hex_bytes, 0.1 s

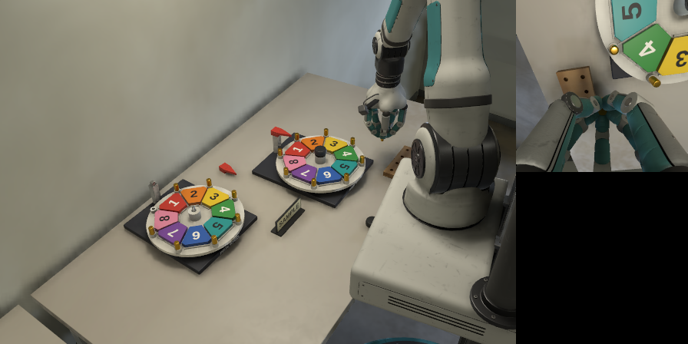R 275 789 1100, 1 100 0, 16 0 99, 6, tips 0 -10 146, 11 -3 146, 7 9 146, -6 9 146, -10 -3 146. Base. Camera 912, -5 63 77, 100 7 0

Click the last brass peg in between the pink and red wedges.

94C76C8027FC8007C1DAC800800800800800800800800800800800800800800800800800800
